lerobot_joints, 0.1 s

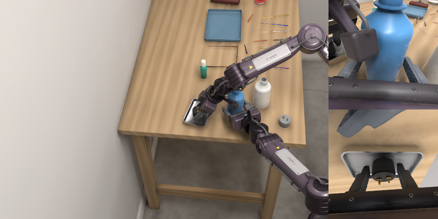R joints -62 137 42 75 -46 4 -40, 687 -397 24, 48 -13 -87, 27 96 0, 54. L joints 80 -19 -109 51 0 0 -88, 539 -399 35, 31 -90 -31, -95 -33 0, 82. Torso joints 564. Camera 732 727 1450, 5 -63 -78, -100 2 -8
{"right_j1.pos": -61.9, "right_j2.pos": 137.2, "right_j3.pos": 41.5, "right_j4.pos": 74.7, "right_j5.pos": -46.2, "right_j6.pos": 4.3, "right_j7.pos": -39.7, "right_grip.pos": 49, "left_j1.pos": 80.5, "left_j2.pos": -19.0, "left_j3.pos": -108.6, "left_j4.pos": 51.3, "left_j5.pos": -0.3, "left_j6.pos": -0.5, "left_j7.pos": -87.6, "left_grip.pos": 74, "t1.pos": 564.1}

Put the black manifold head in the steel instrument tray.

{"right_j1.pos": -59.3, "right_j2.pos": 137.2, "right_j3.pos": 41.4, "right_j4.pos": 75.2, "right_j5.pos": -48.1, "right_j6.pos": 5.5, "right_j7.pos": -39.9, "right_grip.pos": 49, "left_j1.pos": 82.1, "left_j2.pos": -15.3, "left_j3.pos": -108.1, "left_j4.pos": 57.4, "left_j5.pos": -0.5, "left_j6.pos": -2.5, "left_j7.pos": -87.3, "left_grip.pos": 100, "t1.pos": 564.3}
